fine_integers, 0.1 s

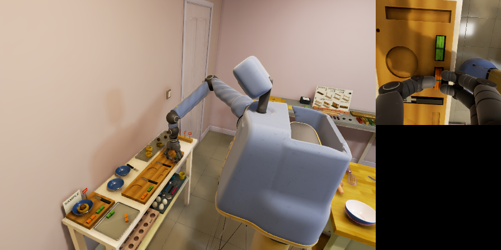R 593 -318 33, 1 0 -100, -100 4 -1, 8, tips 0 -16 159, 15 14 160, -15 14 160. Base. Camera 75 839 994, 30 -84 -46, -93 -36 5
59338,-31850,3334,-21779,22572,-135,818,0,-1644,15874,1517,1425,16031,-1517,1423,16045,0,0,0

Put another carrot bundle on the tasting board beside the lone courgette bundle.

59356,-31811,3300,-21763,22562,-139,1064,0,-1794,15877,1517,1626,16032,-1517,1624,16047,0,2,-4
